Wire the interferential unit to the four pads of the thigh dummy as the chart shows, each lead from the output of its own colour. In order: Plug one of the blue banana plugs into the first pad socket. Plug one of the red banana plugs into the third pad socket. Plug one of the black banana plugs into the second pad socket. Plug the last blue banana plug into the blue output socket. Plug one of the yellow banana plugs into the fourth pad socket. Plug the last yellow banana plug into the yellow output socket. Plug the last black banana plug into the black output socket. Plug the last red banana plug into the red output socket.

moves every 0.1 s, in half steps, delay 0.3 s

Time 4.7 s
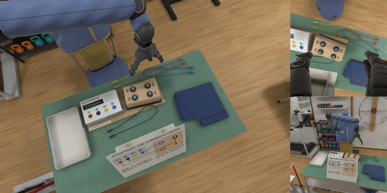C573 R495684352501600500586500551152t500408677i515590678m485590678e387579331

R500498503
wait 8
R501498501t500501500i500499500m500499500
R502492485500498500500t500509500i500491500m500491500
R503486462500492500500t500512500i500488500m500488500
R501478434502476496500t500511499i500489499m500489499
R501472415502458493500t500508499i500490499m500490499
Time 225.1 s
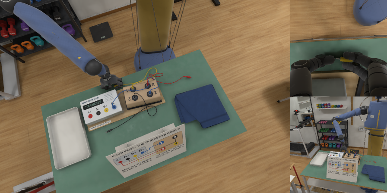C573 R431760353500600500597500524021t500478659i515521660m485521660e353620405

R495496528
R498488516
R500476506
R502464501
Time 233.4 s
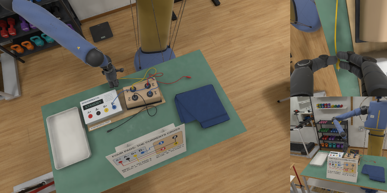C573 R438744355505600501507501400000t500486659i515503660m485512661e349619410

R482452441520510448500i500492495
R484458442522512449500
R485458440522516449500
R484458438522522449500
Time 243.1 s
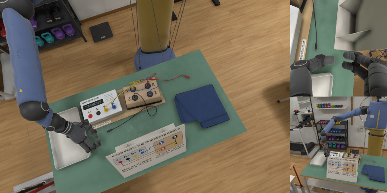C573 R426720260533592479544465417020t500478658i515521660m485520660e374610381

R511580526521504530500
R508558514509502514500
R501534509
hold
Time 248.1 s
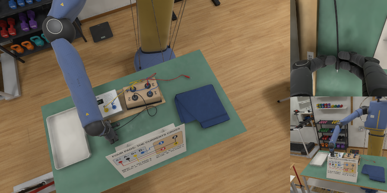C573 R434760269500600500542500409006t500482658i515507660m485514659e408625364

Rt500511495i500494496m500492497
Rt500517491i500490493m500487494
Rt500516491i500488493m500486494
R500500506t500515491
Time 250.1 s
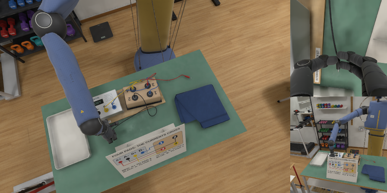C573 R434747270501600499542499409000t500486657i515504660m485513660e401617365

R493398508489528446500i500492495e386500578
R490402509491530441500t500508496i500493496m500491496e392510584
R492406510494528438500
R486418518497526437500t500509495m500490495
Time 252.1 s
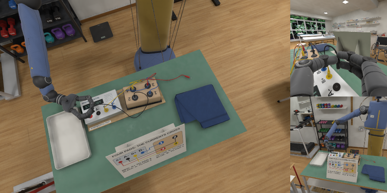C573 R415716298594504467466507406000t500486658i515504660m485513661e348648433

R503518503t500508495i500493496m500491495
R503506503500500500500t500507496i500494497m500492496
R501500503
hold
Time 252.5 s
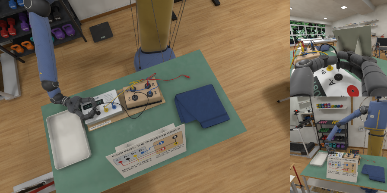C573 R415725298594501466466508406000t500486658i515504660m485513661e352654431

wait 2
R501498503t500510494i500491494m500489494
R501502503t500512493i500490494m500488494
R501506503
R501508503i500490494
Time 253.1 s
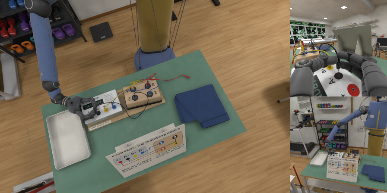C573 R415725298594501466466508406000t500486658i515504660m485513661e352654431

R501508503
R501506503
R501506503
R503506503
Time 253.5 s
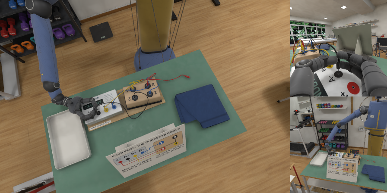C573 R414728298594501466466508406000t500486659i515503660m485513661e354655430

R503506503
R504506501
R504506501
R503508503t500514492i500489493m500487493
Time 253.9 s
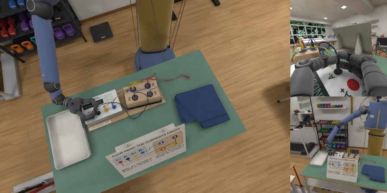C573 R414730298594501466466508406000t500486659i515503660m485513661e355656429

R503512503t500516490i500487492m500485492
R504514501t500517489i500486491m500484491
R503514503
R503516503500500500500
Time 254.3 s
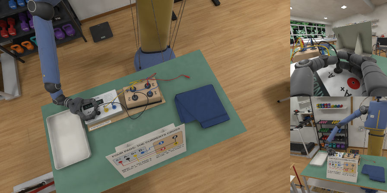C573 R414731298594501466466508406000t500486659i515503660m485512661e356657428

R503518503
R501496503
hold
R501498503
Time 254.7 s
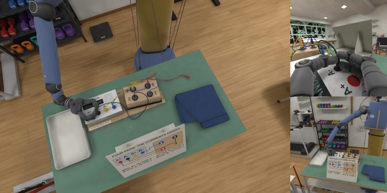C573 R415733298594501466466507406000t500486659i515503660m485512661e357658427

hold
hold
hold
hold
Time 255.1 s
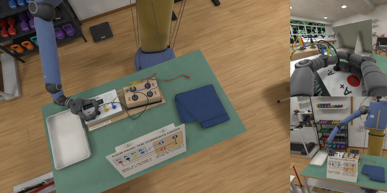C573 R415733298594501466466507406000t500486659i515503660m485512661e356658428

R501500503
R500504504
hold
hold
R501498503
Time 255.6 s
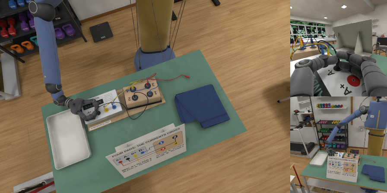C573 R415733298594501466466507406000t500486659i515503660m485512661e356658428

R501494503
hold
hold
hold
hold
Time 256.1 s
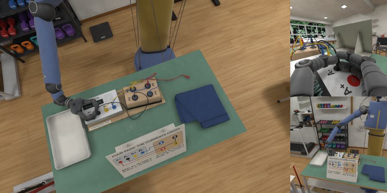C573 R415733298594501466466507406000t500486659i515502660m485512661e356658428

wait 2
Rt500516489i500490492m500486492
Rt500506495i500501496m500495496
Rt500496499i500512499m500505499
Rt500491500i500512499m500509499
Rt500491500i500516501m500509500
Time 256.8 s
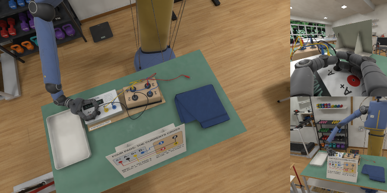C573 R415732298594501466466507406000t500486659i515505659m485512660e356658428

Ri500510502
Rt500499500m500502500
R503496503
hold
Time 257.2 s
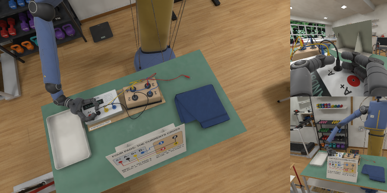C573 R414732298594501466466508406021t500477658i515520660m485521660e356658428

Rm500500501
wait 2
R493492506
R481486510m500499499
R468474515
R464460520
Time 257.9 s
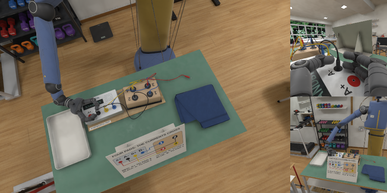C573 R414732298594501466466508406021t500478658i515521660m485521661e356657428

R470434522
R483410521
R505392521497498501500
R526384521494496504500
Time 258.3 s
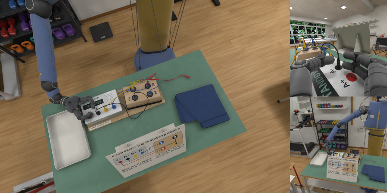C573 R407726301594501466466508406021t500478658i515521660m485521660e350652434

R551390522489492511500e462438520
R575408523483488517500
R596432525473482524500e487452484
R608456525467476530500e502470468
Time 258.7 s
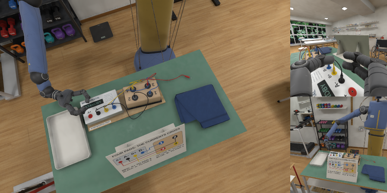C573 R410704305594503467467504406021t500478658i515521660m485521660e340640443

R608474525466472532500e512478453
R605484524467470530500
R600488524467468528500
R599490522466466525500
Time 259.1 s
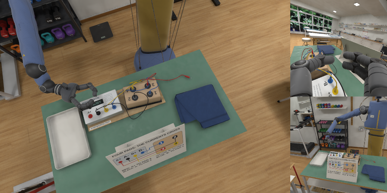C573 R430692310596515478481480404021t500478658i515521660m485521660e338632439

R601490522467462524500
R609490523465458523500
R615488524463454522500
R620490528460452521500e557472400
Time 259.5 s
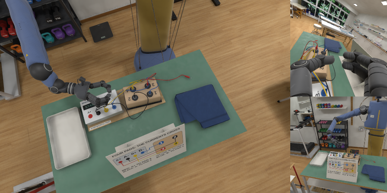C573 R451691315595530494509456411021t500478658i515521660m485521660e343628425

R623490531458450520500e561466399
R622490533457450517500
R622490535457450516500
R622490539456452513500
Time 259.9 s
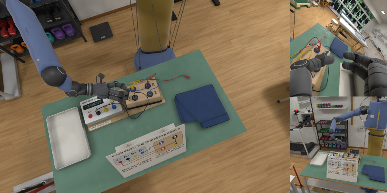C573 R475690320588545514543437435021t500478658i515521660m485521660e354623406

R621492541456454513500
R620492545454454512500e575470424
R621494547454456512500e579468426
R620494551456458515500e583470430
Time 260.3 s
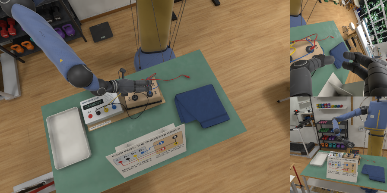C573 R501689328575561526566428477021t500478658i515521660m485521660e368618388

R618496555456460515500e589474432
R619496558457462516500e597470433
R616500561459464518500
R612506559460464521500
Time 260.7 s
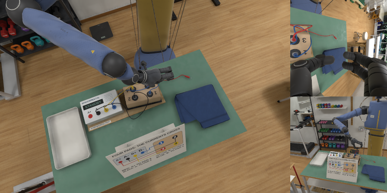C573 R526689337559576526573435523021t500478658i515521660m485521660e386612372

R607514557462464521500
R595528554467464524500e647468444
R583540552470464527500e655466451
R572552547474464528500
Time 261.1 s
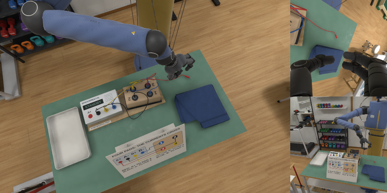C573 R550691349542589515569457559021t500478658i515521660m485521660e413605358

R563568542478462528500
R556584537485462528500e656500486
R545602533489468528500e655490494
R533612526491474522500e632500502
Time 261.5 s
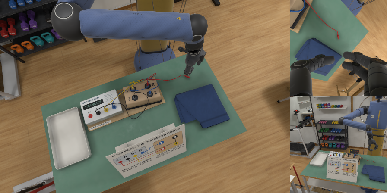C573 R566701358522598505554484582021t500478658i515521660m485521660e446601349

R523616518494484515500
R514612514497492507500
R509590510499496504500
R506560507
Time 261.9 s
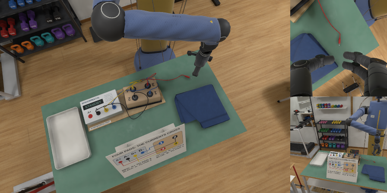C573 R575724364503600501536498593021t500478658i515521660m485521660e474603349

R505528504
R503510503
hold
hold
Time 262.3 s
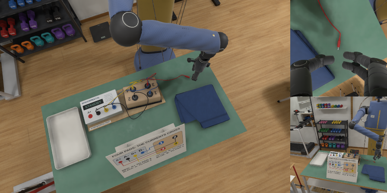C573 R577741365500600500533500594021t500478658i515521660m485521660e479613351

hold
hold
hold
R502500501
hold
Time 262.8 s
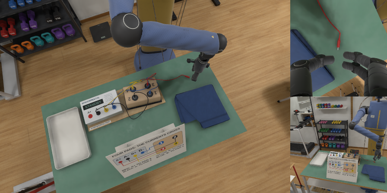C573 R577742365500600500533500594021t500478658i515521660m485521660e479613351

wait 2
R491508505500502500500
R477520510500504500500
R459538516500508500500e471524502
R451550520499510502500
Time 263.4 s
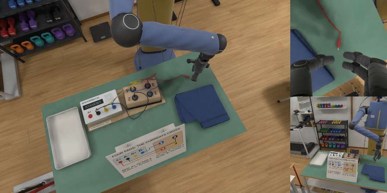C573 R576743365500600500534500594021t500478658i515521660m485521660e479614351

R459554518499508502500
R476550512500506500500
R491540505
R499532504
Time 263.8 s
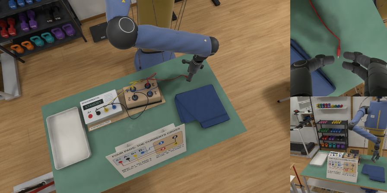C573 R568751368500600500539500592021t500478658i515521660m485521660e472620352

R501520503
R501510503
R501504503
hold
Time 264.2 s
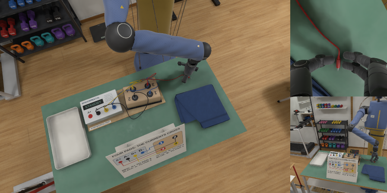C573 R566760369500600500541500591021t500478658i515521660m485521660e472625353

hold
Rt500504500i500495500m500496500
hold
Rt500504500m500496500
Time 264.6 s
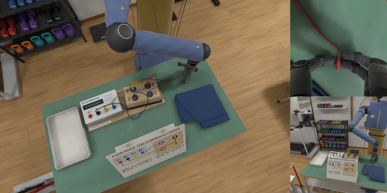C573 R566761369500600500541500591020t500478658i515521660m485520660e472625354

Rt500503501i500496501m500496501
Rt500503501i500496501m500496501
Rt500503501i500496501m500496501
Rt500504500i500495500m500495500
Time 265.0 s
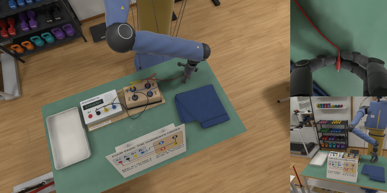C573 R566761369500600500541500591011t500482658i515516660m485516660e471625354

Rt500499500i500495500m500501500
Ri500495500m500501500
Ri500494500
hold
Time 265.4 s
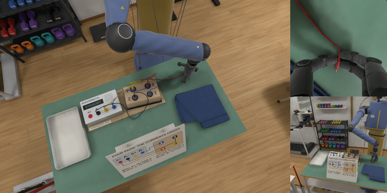C573 R566760369500600500541500591005t500484659i515512660m485513660e471625354

Ri500495500
Ri500495500
Rt500504499i500497499m500497499
Rt500511495i500493495m500492496
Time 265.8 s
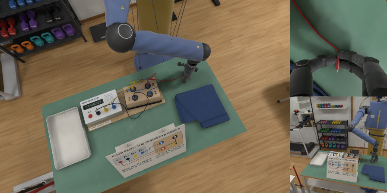C573 R566760369500600500541500591006t500483658i515507660m485514660e472625354

Rt500517490i500489492m500487493
R501498503t500517490i500487492m500486493
R501490503
R501480503t500514492i500489494m500487494
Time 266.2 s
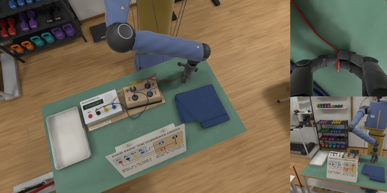C573 R566761369500600500541500591001t500486657i515505659m485513659e471625354

R501472503t500511494i500492495m500489495
R501464503
R502458501i500491495
R502464501e500474494
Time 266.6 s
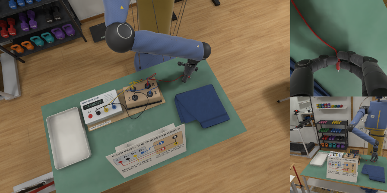C573 R565757369500600500541500591000t500486658i515505659m485514660e471623353

R502482501
hold
hold
R501496503
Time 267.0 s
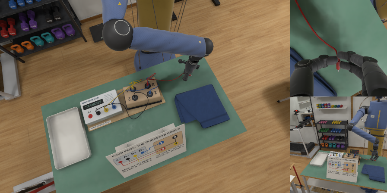C573 R565751369500600500541500591000t500486658i515505659m485514660e470619352

hold
hold
hold
hold
hold
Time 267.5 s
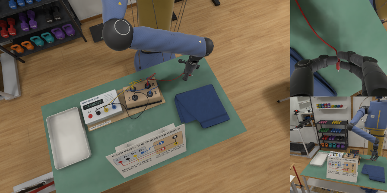C573 R565751369500600500541500591000t500486658i515504659m485514660e470619352

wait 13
R487486506500502500500
R467472507500508500500t500510495i500493496m500490495
R443456508500526500500t500509495
R427446512500542500500t500508496m500491496
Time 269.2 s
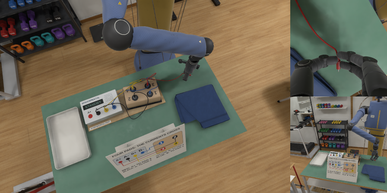C573 R564750369500600500541500591000t500486658i515504659m485514660e469618352

R424446513499556502500
R431452512499564502500t500509495m500490495e427478499
R439460513501568503500t500510494i500492495m500489494e444452495
R442464512502570501500t500511494e447452498
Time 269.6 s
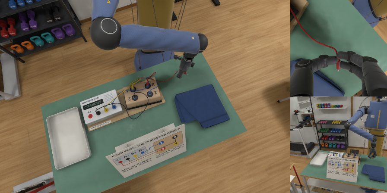C573 R552741371501600499560500580000t500486658i515505660m485514661e453614351

R442468512502570501500
R439472513502568501500e432490510
R436474516501566503500e445460504
R433474517501566503500e440458506
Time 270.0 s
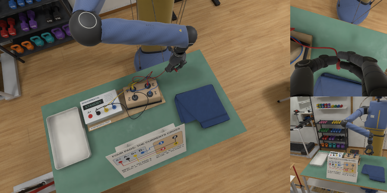C573 R538733373501600499592500540000t500487658i515505660m485514661e440607351

R436476516502568501500e432476514
R434482515502568501500
R435482511502568501500
R435482511504568500500
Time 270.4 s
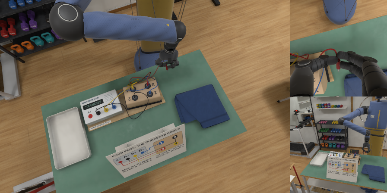C573 R522727376500600500599500485000t500487658i515505660m485514661e427600353

R435484507504568500500e408498533
R428484502503568499500e400496540
R420482496503564497500e389494553
R411482491504556495500e373490566
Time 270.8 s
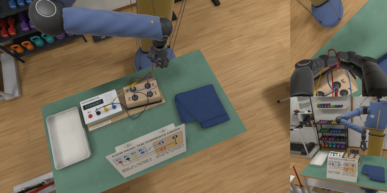C573 R508724378502600502579500439000t500487658i515505660m485514661e409600359

R406482482505548493500e373486577
R403484473505540493500
R407486463506532491500t500507497i500494497m500491496
R408490460504528489500
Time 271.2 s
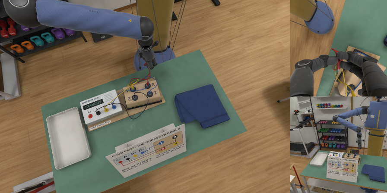C573 R489721376506600503546500411000t500487658i515505660m485514661e384598372

R410488456503524488500
R411488454502520490500
R415488454502518490500t500505498i500496498m500493497
R422490457502514490500t500503499i500498499m500495498
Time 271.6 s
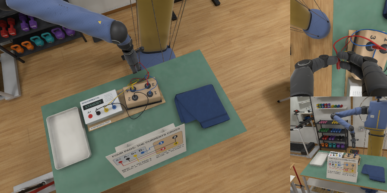C573 R469718367515599504526500403000t500486658i515505660m485514661e360596392

R430490460501510492500
R436492460500508494500
R436492460500508494500t500505498i500496498
R436492460500508494500t500505497m500495497
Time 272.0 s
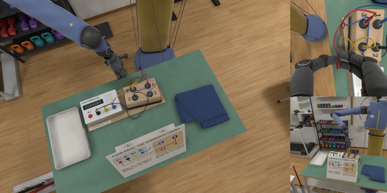C573 R453717359522598504516500401001t500486659i515505661m485513661e347595408

R440490461500506494500t500506497i500495497m500494497e478492534
R444492463500504494500t500506496e482492529
R456492470500504496500e488496521
R471494482499502497500e492498514
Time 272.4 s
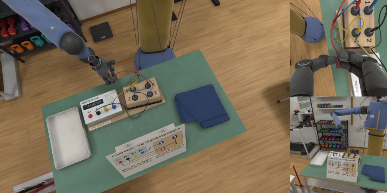C573 R438715349528596503510500401001t500486659i515505661m485513661e341594416

R488496491
R498498499
hold
hold
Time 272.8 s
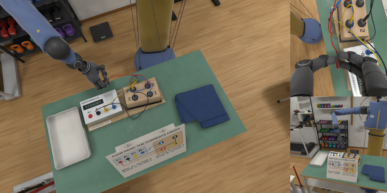C573 R430715344530595502509500400001t500486659i515505661m485513661e339593419

R501496503500500500500
hold
hold
hold
hold
